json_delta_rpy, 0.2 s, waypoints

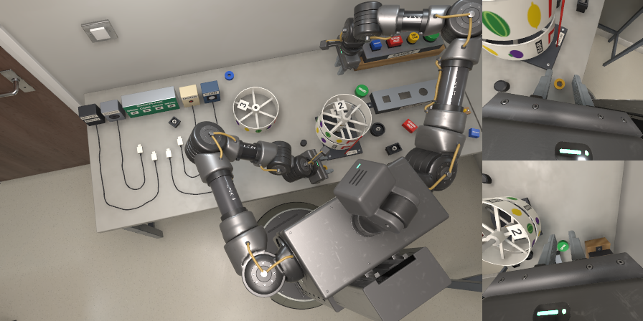R 511 -350 181, 0 0 -100, 94 -33 0, 24. L 252 -146 65, -12 -70 -71, -99 17 0, 39. Base. Camera 120 289 1269, 24 -14 -96, -51 -86 0

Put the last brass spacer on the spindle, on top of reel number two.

{"right": {"position": {"x": -0.3, "y": 0.1, "z": 0.1}}, "left": {"position": {"x": -0.7, "y": -0.1, "z": -36.0}}, "base": {"forward": 0.7, "left": 0.0, "turn_left": 0.0}}
